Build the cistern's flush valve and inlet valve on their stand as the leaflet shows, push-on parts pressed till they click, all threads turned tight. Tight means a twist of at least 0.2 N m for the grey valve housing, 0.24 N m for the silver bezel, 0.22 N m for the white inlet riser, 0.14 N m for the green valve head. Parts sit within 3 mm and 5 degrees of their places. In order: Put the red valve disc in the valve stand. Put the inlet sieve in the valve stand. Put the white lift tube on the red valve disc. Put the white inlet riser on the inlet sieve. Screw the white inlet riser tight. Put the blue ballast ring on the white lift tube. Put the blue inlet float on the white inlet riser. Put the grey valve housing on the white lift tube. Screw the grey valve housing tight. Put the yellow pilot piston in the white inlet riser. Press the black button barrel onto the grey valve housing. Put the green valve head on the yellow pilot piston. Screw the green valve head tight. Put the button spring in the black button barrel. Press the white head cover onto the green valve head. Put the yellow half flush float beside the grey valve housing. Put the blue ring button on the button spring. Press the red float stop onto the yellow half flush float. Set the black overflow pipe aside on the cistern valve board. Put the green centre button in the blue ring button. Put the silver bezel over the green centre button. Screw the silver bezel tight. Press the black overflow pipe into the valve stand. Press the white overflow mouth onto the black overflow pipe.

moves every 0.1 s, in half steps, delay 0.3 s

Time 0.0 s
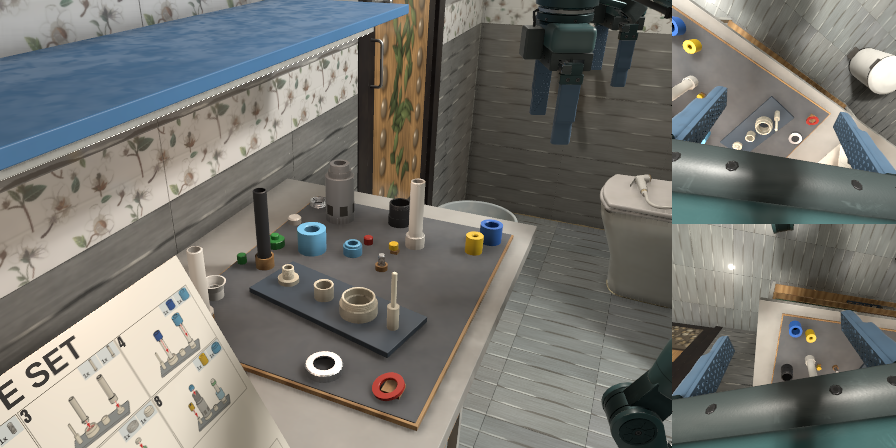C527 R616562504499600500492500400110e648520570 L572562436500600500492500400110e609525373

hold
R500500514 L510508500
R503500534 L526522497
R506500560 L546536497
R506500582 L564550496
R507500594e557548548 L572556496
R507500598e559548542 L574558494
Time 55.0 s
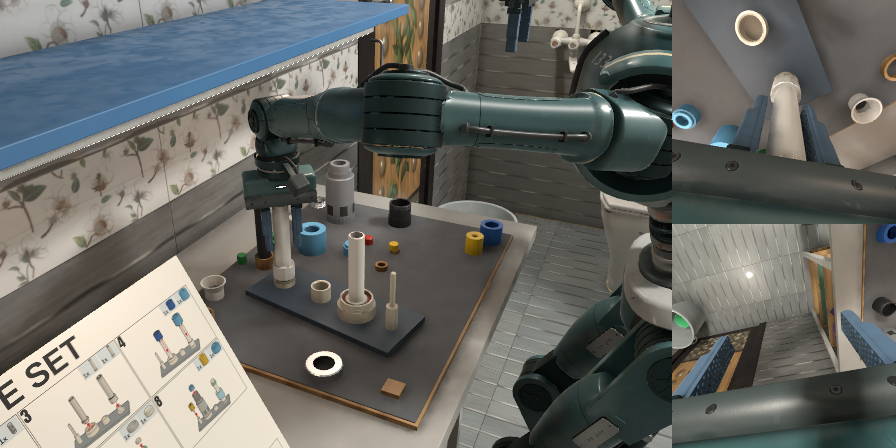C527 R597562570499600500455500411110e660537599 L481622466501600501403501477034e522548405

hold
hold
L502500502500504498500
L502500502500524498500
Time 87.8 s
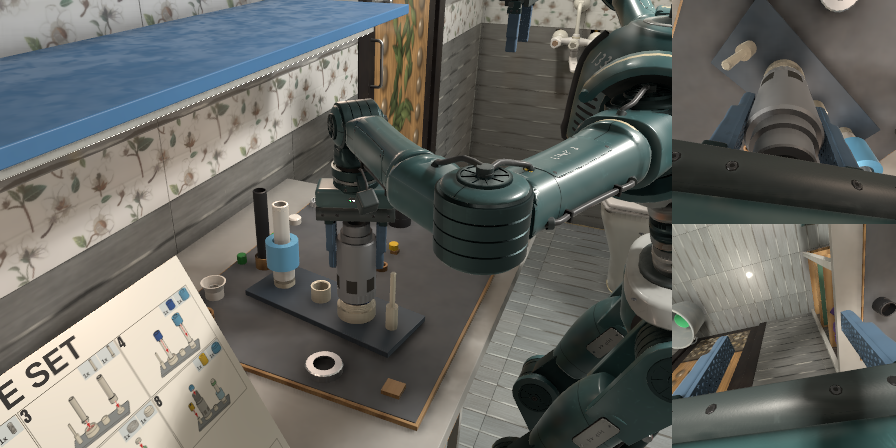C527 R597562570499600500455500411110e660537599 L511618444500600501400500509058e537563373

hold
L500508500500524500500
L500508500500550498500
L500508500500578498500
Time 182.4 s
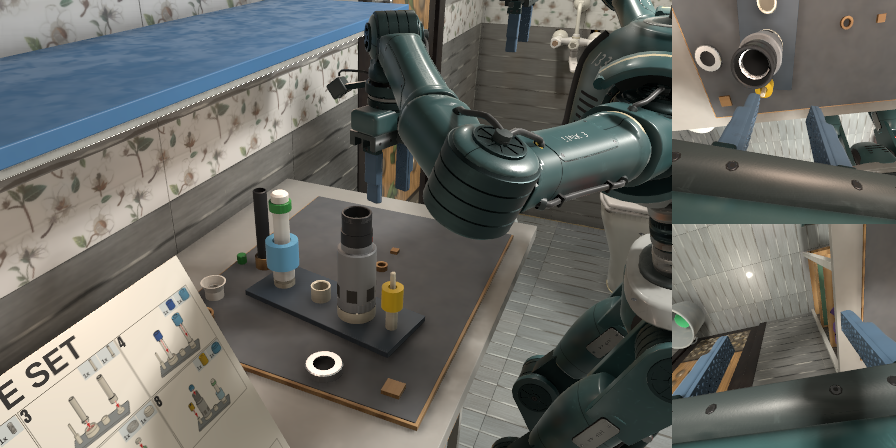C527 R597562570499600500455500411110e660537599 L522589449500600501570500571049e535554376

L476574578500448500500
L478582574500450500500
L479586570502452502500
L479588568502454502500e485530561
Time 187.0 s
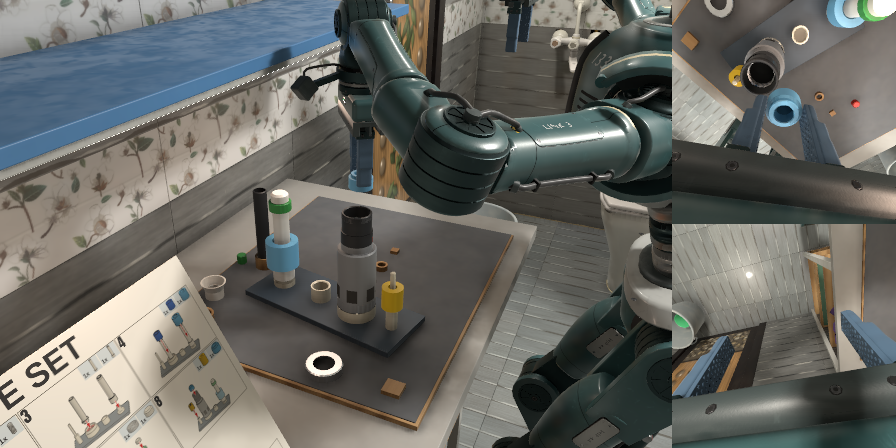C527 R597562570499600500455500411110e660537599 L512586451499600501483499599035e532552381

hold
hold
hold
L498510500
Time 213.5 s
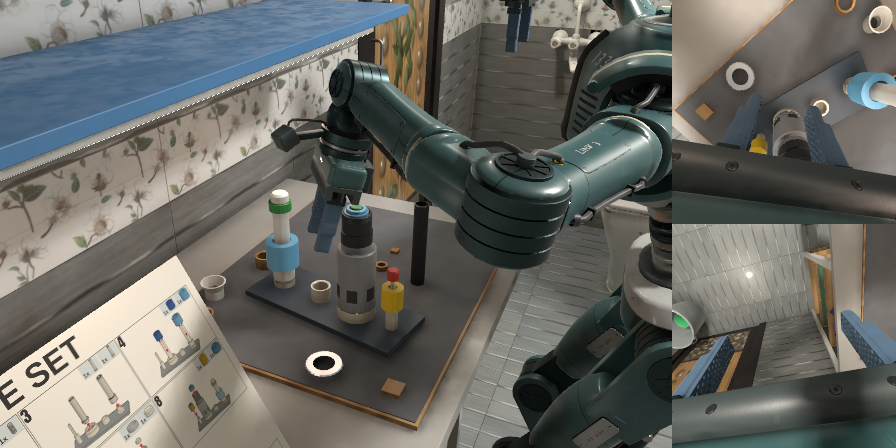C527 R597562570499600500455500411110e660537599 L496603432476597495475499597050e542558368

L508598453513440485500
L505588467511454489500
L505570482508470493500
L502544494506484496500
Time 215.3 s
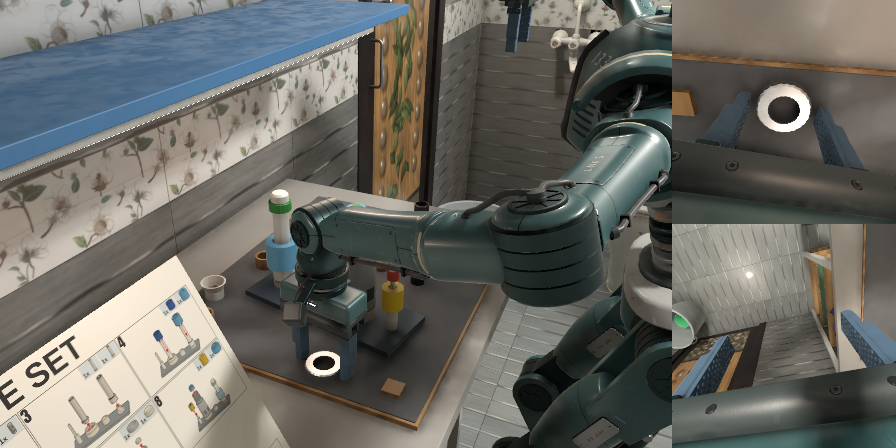C527 R597562570499600500455500411110e660537599 L498641415499600501418499558066e549564362

hold
L500500500
hold
hold
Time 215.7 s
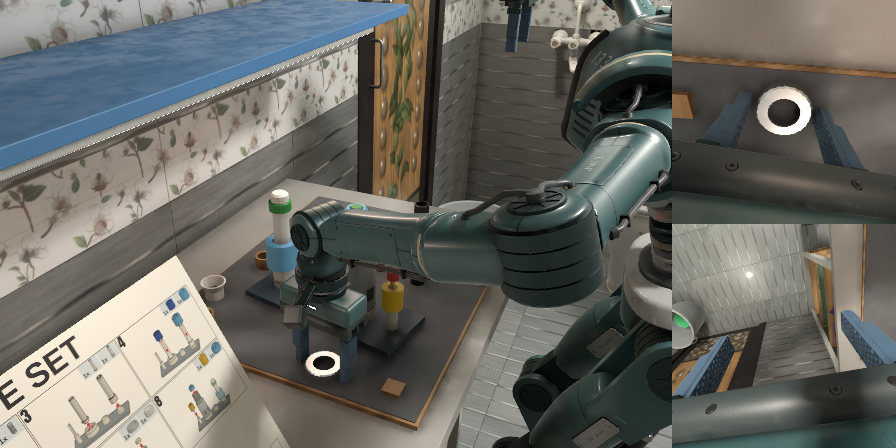C527 R597562570499600500455500411110e660537599 L498641415499600501418499558060e548564362

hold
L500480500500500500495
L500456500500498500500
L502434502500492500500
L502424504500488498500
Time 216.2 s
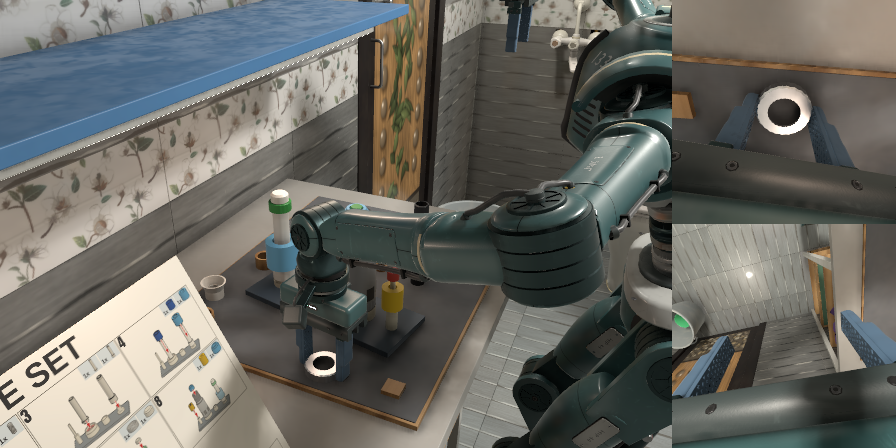C527 R597562570499600500455500411110e660537599 L498641415499600500418499558052e548564362

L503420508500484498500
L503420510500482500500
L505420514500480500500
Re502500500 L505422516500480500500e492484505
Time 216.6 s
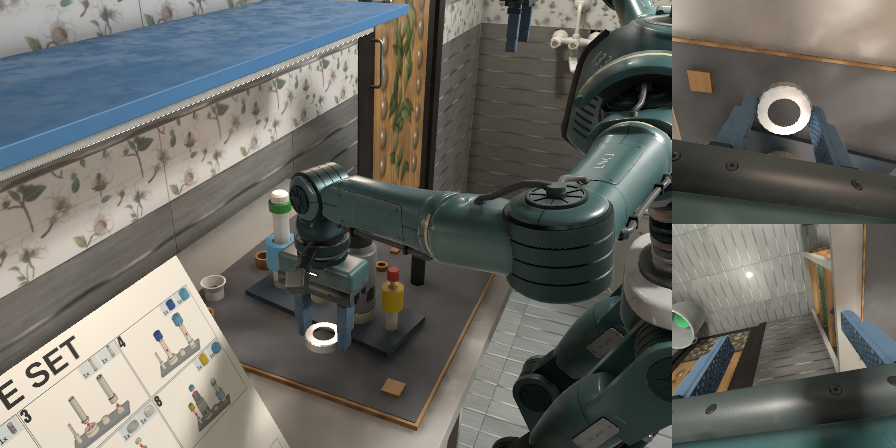C527 R597562570499600500455500411110e660537599 L499627415499600501415499552052e550562361

L508424521500478498500
L508424527500478498500
L513430535500478500500
L515436543500478500500
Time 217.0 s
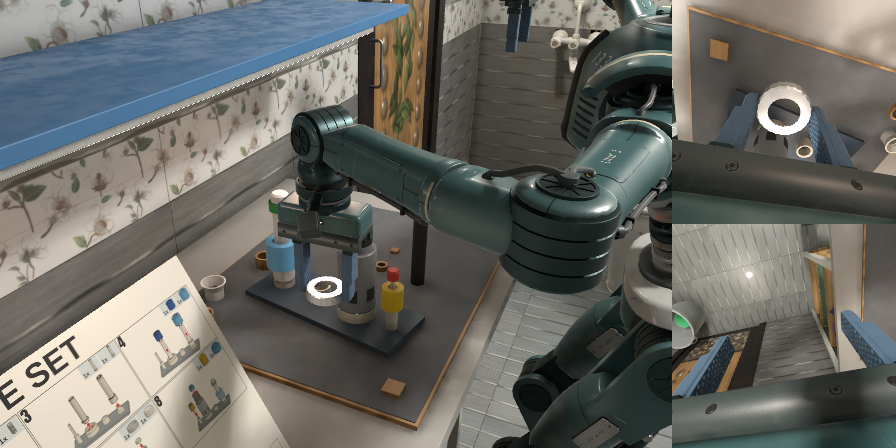C527 R597562570499600500455500411110e660537599 L500610418499600501408499539052e550560361

L520446553500480500500
L525456560500480500500
L529470566500482500500
L529484568500484498500
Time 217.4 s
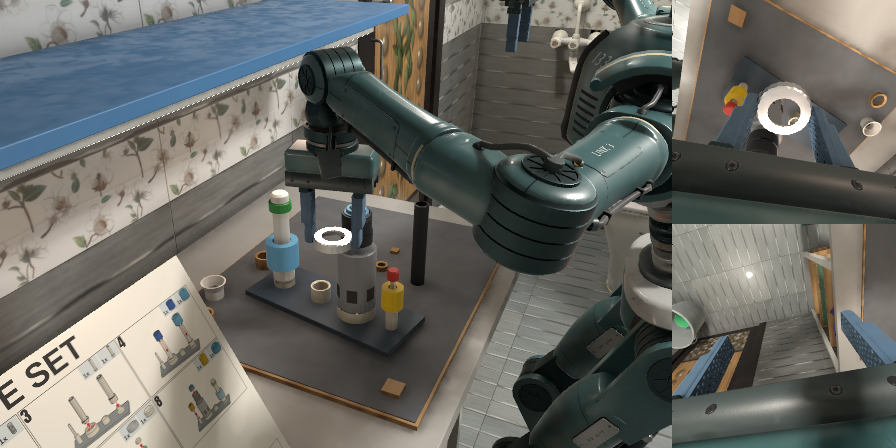C527 R597562570499600500455500411110e660537599 L503595426499600501403499523052e546557364

L525494558500490498500
L518502545500494500500e480488526
L510504525
hold
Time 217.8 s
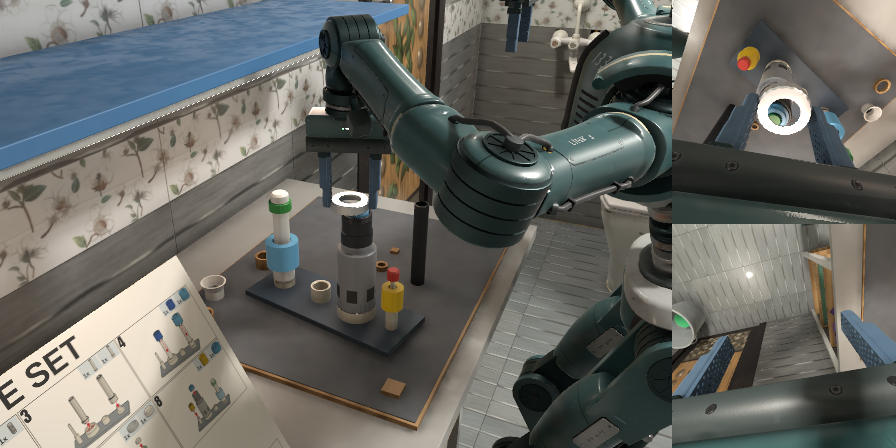C527 R597562570499600500455500411110e660537599 L509590440500600500401500511052e538555372

hold
hold
L500508498
L500516498
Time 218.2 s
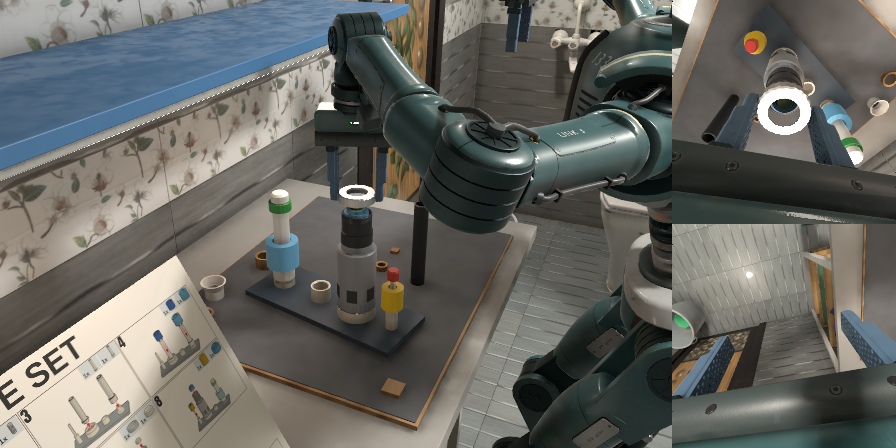C527 R597562570499600500455500411110e660537599 L511590445499600500400499510052e535553376

L500522498
L500522500
L500520500
L500518500
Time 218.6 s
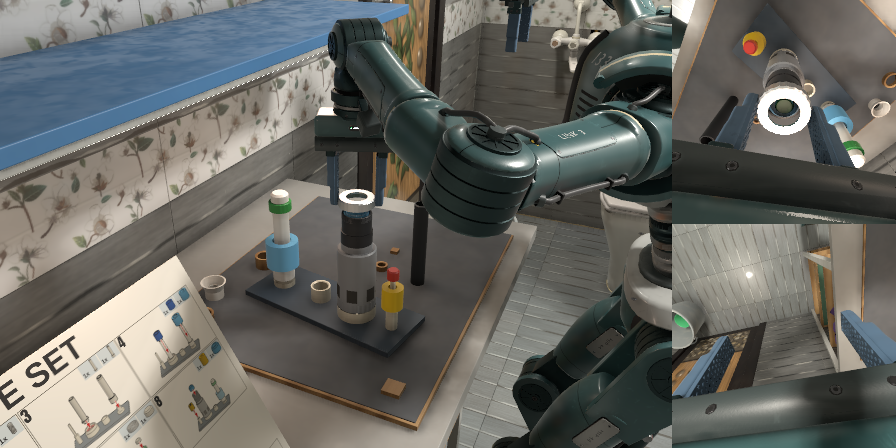C527 R597562570499600500455500411110e660537599 L511592444499600500400499510052e536554375

L500512500500498500500
hold
hold
L500508500500524500500
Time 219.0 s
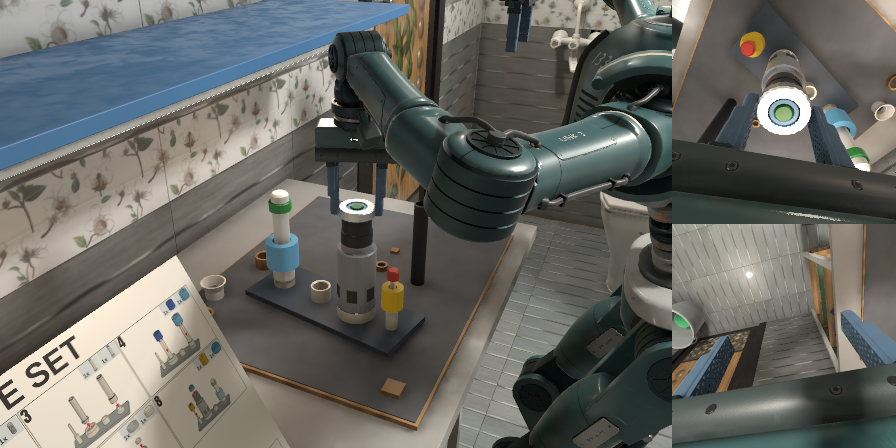C527 R598562570499600500455500411110e660537599 L511595444499600500400499510052e536555375

L500508498500550500500
L500508498500576498500
L502508498500594498500
L502508498500604498500
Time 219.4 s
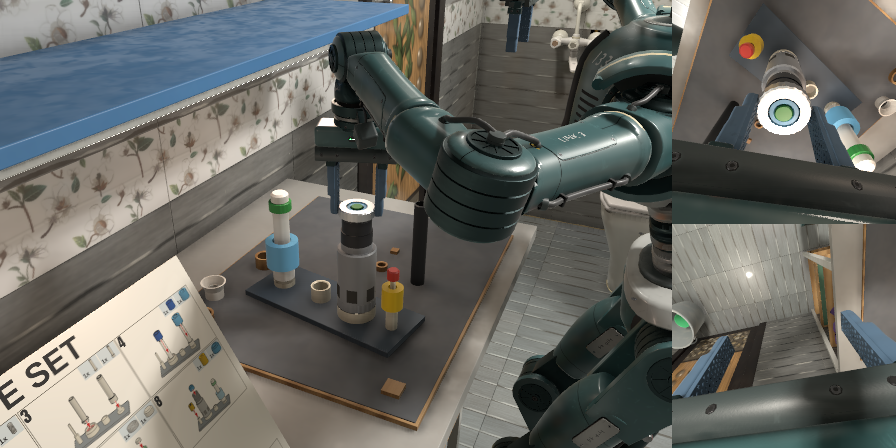C527 R598562570499600500455500411110e660537599 L511595444499600500402499520052e536555375

L502508498500606498500
L502508498500606498500e502500498
L502508498500606498500e502498498
L502508498500606498500
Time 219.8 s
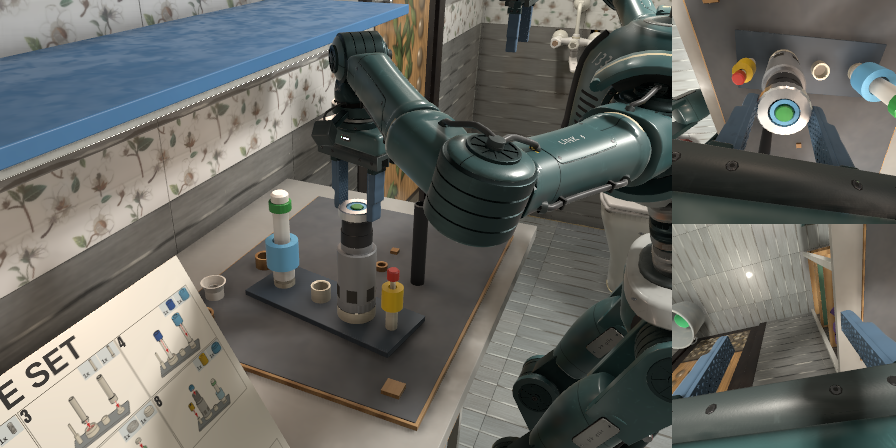C527 R598562570499600500455500411110e660537599 L511595444499600501436499577052e536556375

L502506498498606498500
L500506498498606498500
L500506498498606498500
L500506498500606498500
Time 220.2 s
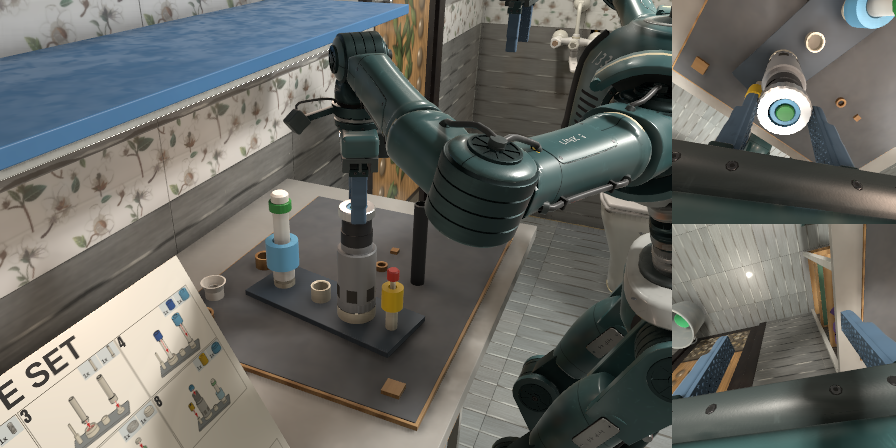C527 R597562570499600500455500411110e660537599 L511596444499600501507499600052e536556374

L500504498500606498500e502498498
L500504498498606500500
L500504498498606500500
L500504498500606498500
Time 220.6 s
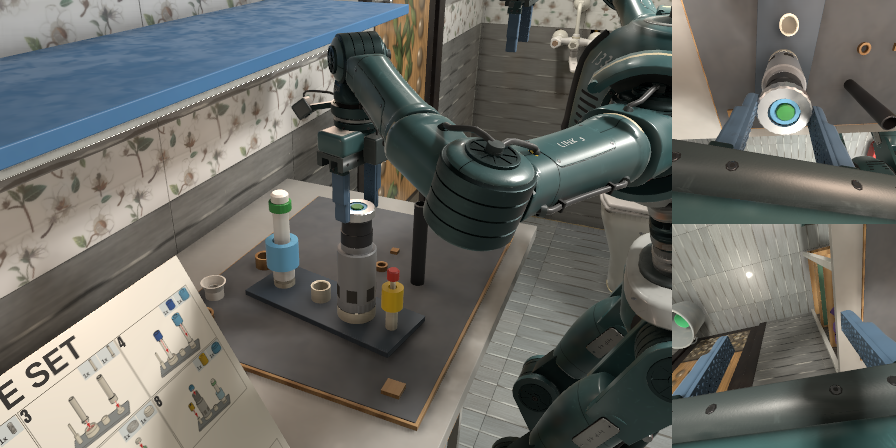C527 R598562570499600500455500411110e660537599 L511596444500600501574499567052e536557375

L498502498500606498500
L498502498498606500500
L498502498498606500500e500496500
L498502498500606500500
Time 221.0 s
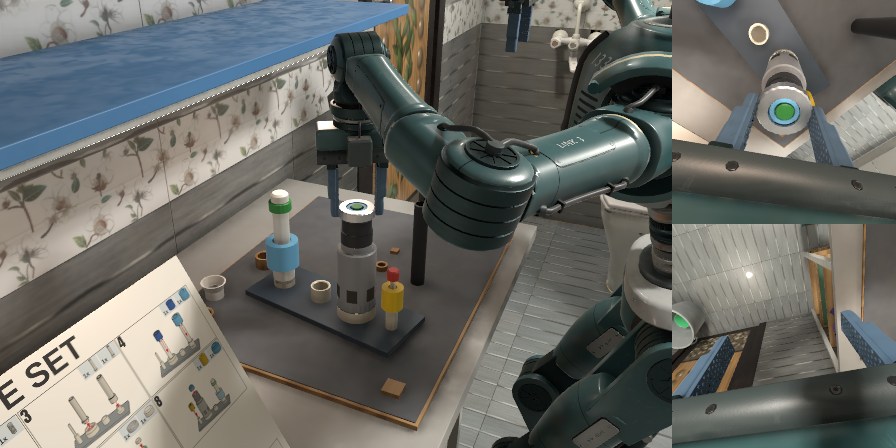C527 R597562570499600500455500411110e660537599 L511596444500600501600500497052e536557375

L498502498500604498500
L498502498498604498500
L498502498500602500500
L500500498500586500500
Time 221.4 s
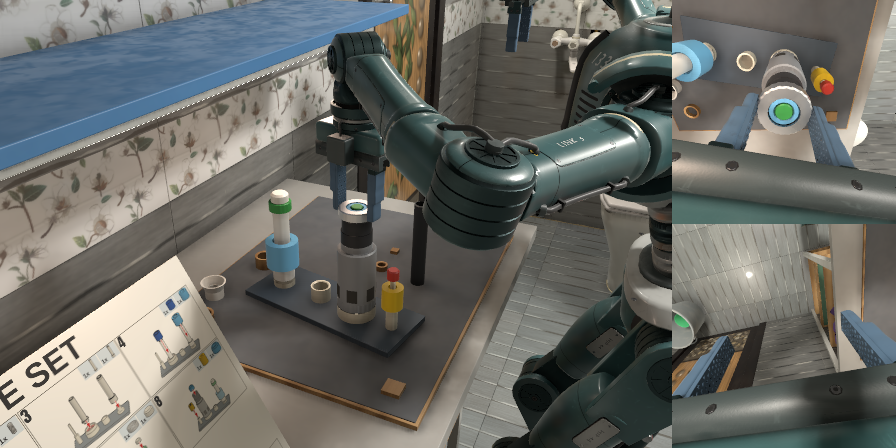C527 R598562571499600500455500411110e660537599 L511596444500600501569501428052e536557375

L498500498498564500500
L498500498498536500500
hold
hold
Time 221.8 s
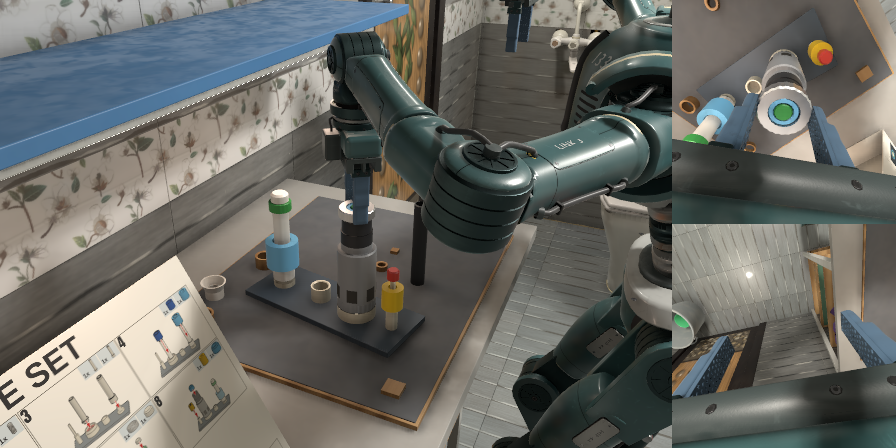C527 R597562571499600500455500411110e660537599 L510596444500600500509500400052e536558375

L500500498498480500510
L500500498498456500509
L500500500500428500500e500494502
L498500502500406500500
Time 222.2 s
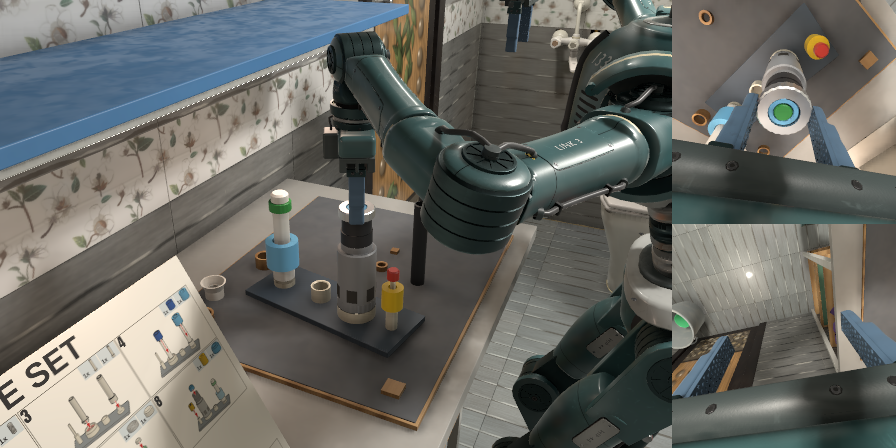C527 R597562570499600500455500411110e660537599 L510596444500600500500500400053e535558375

L498500500500396500500
L500500500500394500500
L502500500500394502500
L502500500500394500500e502490500
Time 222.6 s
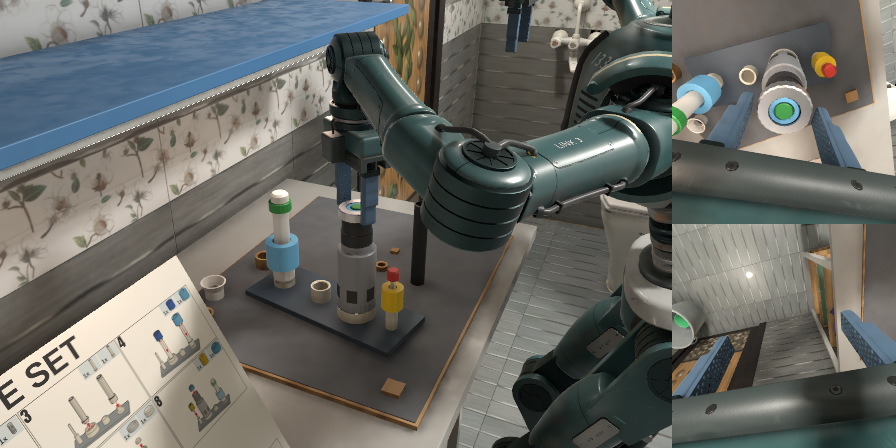C527 R597562570499600500455500411110e660537599 L510596444500600500554500416061e535558375

L500500500500392500500
L500500500500392500500
L500502500500394500500
L500500500500394500500
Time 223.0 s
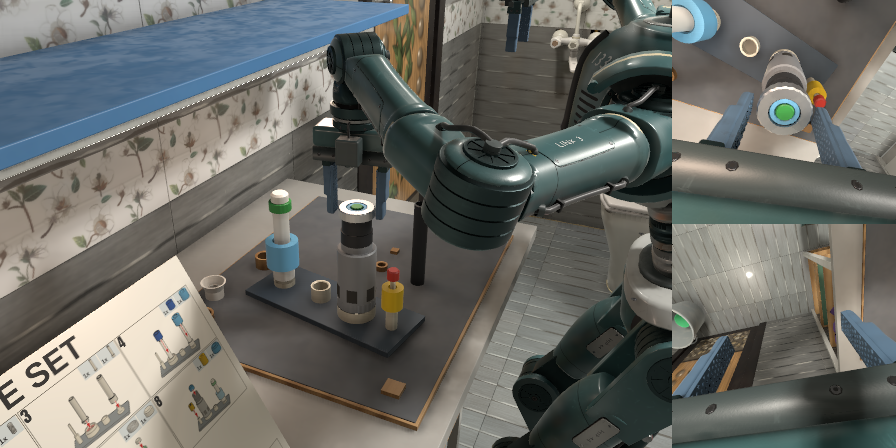C527 R597562570499600500455500411110e660537599 L510596444500600500597500478061e536557375

L500500500500394500500
L500500500500394500500
L500500500500392500500
L500500500500392500500e502490500
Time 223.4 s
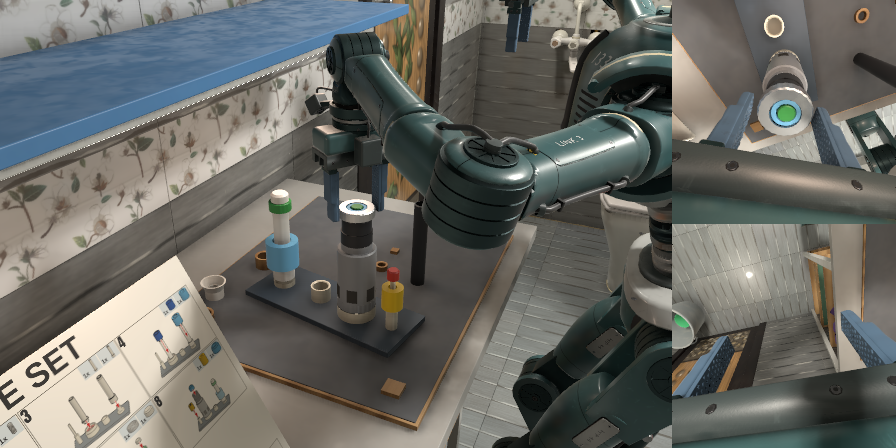C527 R597562570499600500455500411110e660537599 L510596444500600500585500553061e536557375

L500500500500394500500
L500498500500394500500
L502500500500394500500
L500500500500394500500
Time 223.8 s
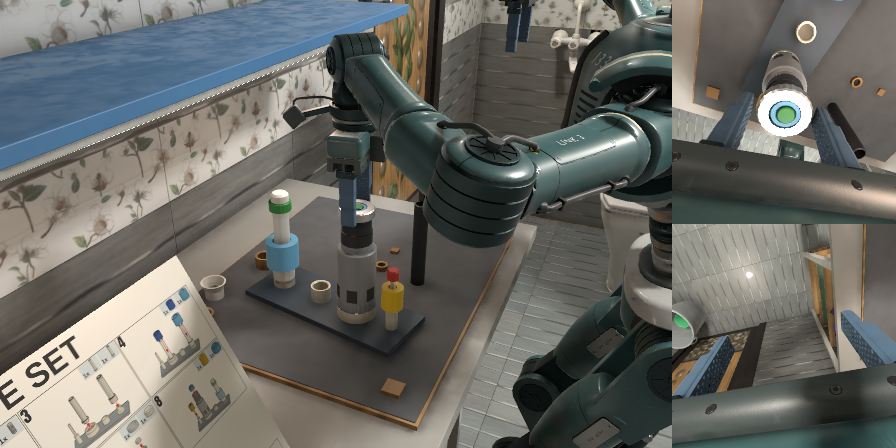C527 R597562570499600500455500411110e660537599 L510596444500600501523499597061e536556375

L500500500500394500500
L500500500500394498500
L500500500500392498500
L500500500500396500500e500492502
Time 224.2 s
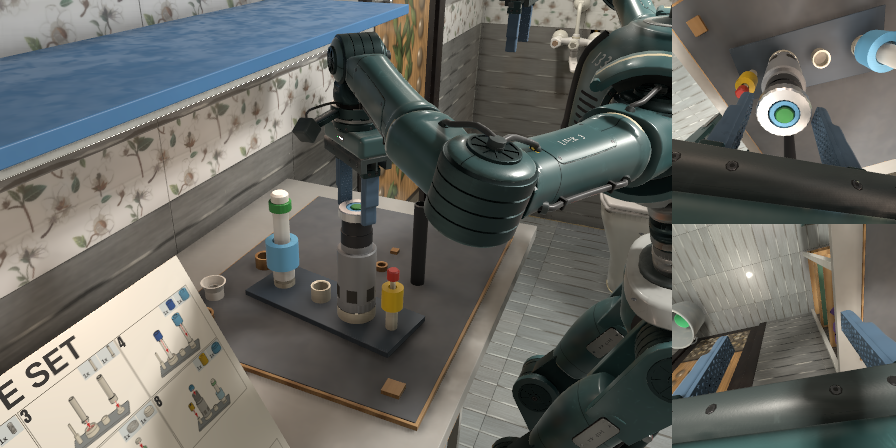C527 R597562570499600500455500411110e660537599 L510596444500600501448499585061e536556374

L500500500498410500500
L500500500500428500488
L500500500500458500500
L500500500
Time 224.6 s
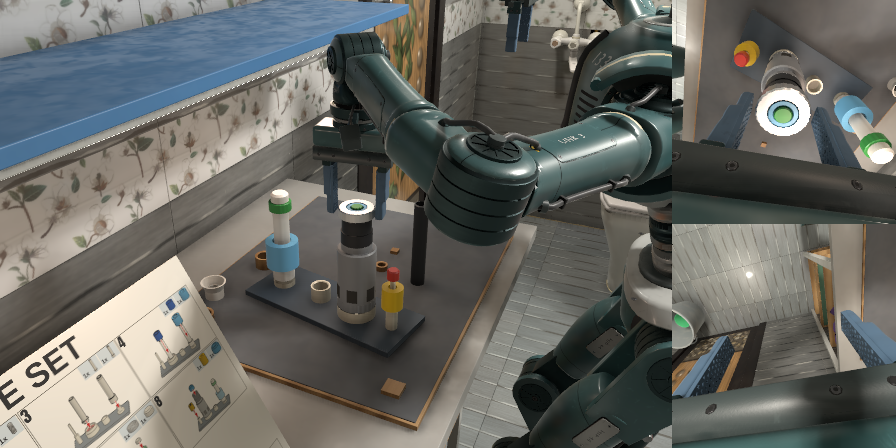C527 R597562570499600500455500411110e660537599 L510596444500600501403499526061e536556374

hold
L500500500500504500500
L500500500500524500496
L500500500500548500500
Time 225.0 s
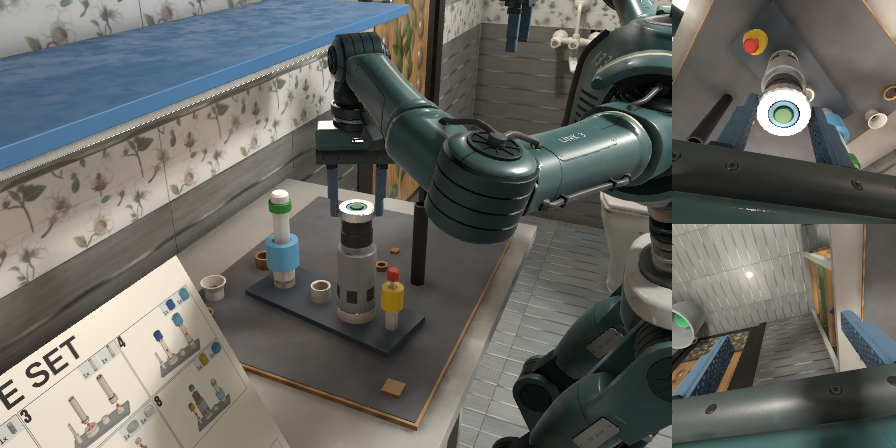C527 R597562570499600500455500411110e660537599 L511596444500600501400500500052e536555374

L500500500500576500500
L500500500500596500500
L500500500500604500500
L500500500500606500500e500500500
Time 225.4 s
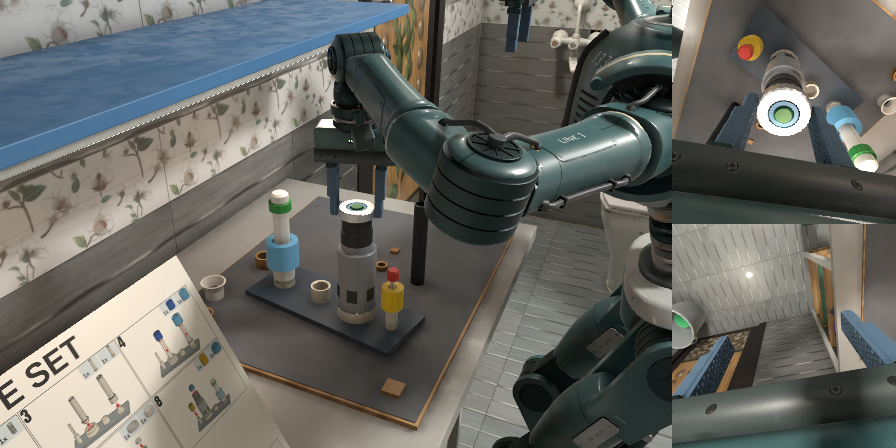C527 R597562570499600500455500411110e660537599 L511596444500600501403500524052e536556374

L500500500500606500500
L500500500500606500500
L500500500500608500500
L500500500500608500500e500498500
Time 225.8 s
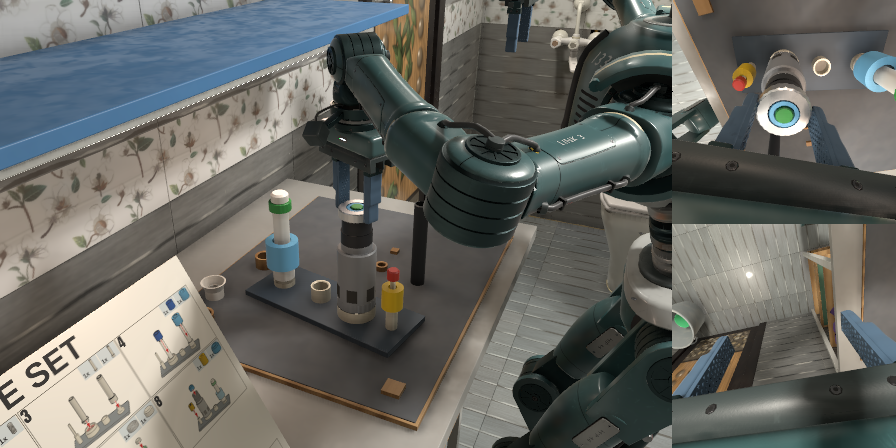C527 R597562570499600500455500411110e660537599 L510596444500600501446499584052e536556374

L500500500500606502500
L500500500500606502500
L500500500500606500500
L500500500500608500500
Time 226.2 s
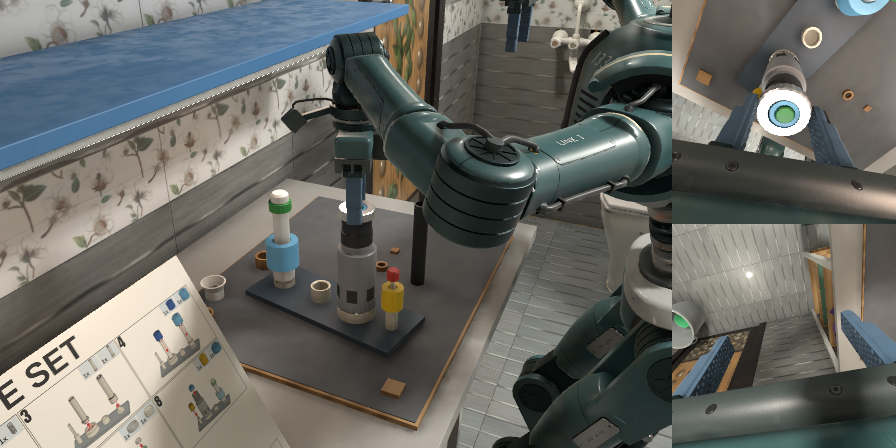C527 R597562570499600500455500411110e660537599 L510596444500600501521499598052e536557375

L500500498500606502500
L500500498500606502500e502494500
L500500498500606500500
L500500498500608502500
